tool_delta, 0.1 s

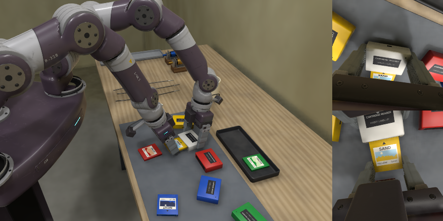R 11 624 695, 32 93 17, 47 0 -88, 56. L 96 632 740, -13 99 -7, 47 0 -88, 78. Base. Camera 651, 0 57 82, 100 0 0

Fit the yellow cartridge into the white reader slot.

R512500504500500500490 L500500500500500500490 B500500500
